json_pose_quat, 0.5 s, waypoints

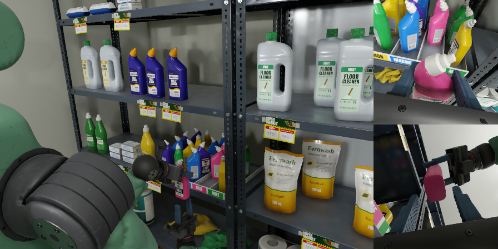R 703 -101 -2, 0 0 100, -97 26 0, 55. L 716 -106 130, 87 -23 -44, -26 -97 -1, 54. Base. Camera -236 -583 642, 86 41 -29, 41 -91 -6
{"right": {"position": [0.703, -0.101, -0.002], "rotation": [0.793, -0.001, -0.001, 0.609], "gripper": 0.055}, "left": {"position": [0.716, -0.106, 0.130], "rotation": [0.066, 0.842, -0.112, 0.524], "gripper": 0.054}, "base": [0.000, 0.000, 0.000]}

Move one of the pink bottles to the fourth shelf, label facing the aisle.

{"right": {"position": [0.703, -0.102, -0.001]}, "left": {"position": [0.732, -0.116, 0.319], "rotation": [0.069, 0.842, -0.110, 0.524], "gripper": 0.045}}
